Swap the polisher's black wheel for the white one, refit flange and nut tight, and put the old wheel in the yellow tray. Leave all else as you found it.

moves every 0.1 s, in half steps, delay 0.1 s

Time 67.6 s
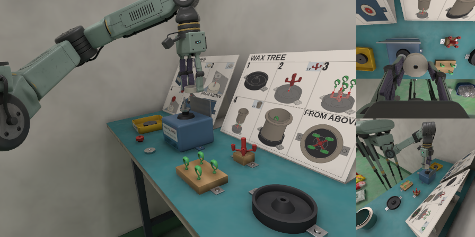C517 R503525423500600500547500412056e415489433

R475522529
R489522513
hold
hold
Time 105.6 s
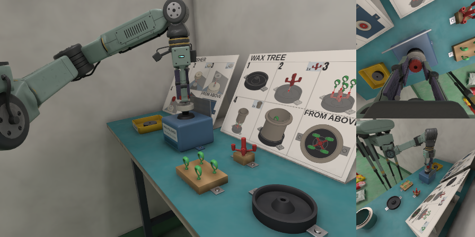C517 R499533429500600500506500400035e413500437

hold
R500500500500474500500e490468492
R500500500500430500500e483444485
R498498500500398500500
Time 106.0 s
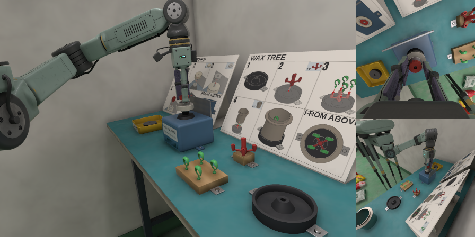C517 R499534429500600500528500404036e411494435

R500500500500386500500e494472490
R500500502500386500500e496484494
R500500500500384500500
R500500500500384500500
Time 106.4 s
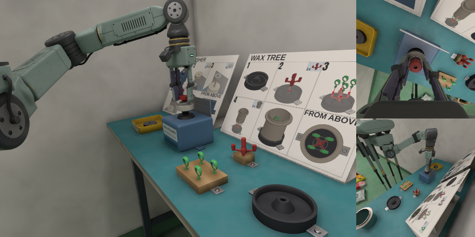C517 R499534429500600500590500456035e410489433

R500500500500386500500
R500500500500386500500e496494498
R500500500500386500500e500510504
R500500500500384500500
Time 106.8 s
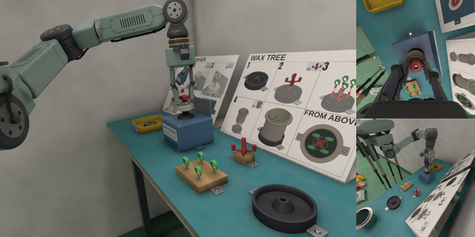C517 R499534429500600500593500538035e409487433

R500500500500386500500e500504502
R500498500500386500500
R502502500500386500500e500508504
R500500500500386500500
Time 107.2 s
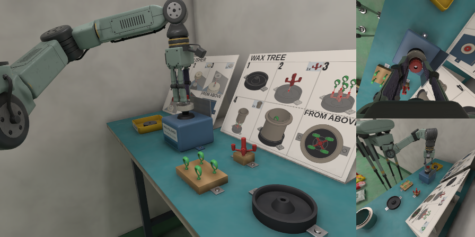C517 R499533429500600500534500594035e409486432

R500500498500386500500e500506502
R498498500500384500500e500500500
R500500500500384500500e502500500
R500500502500386502500e502498500
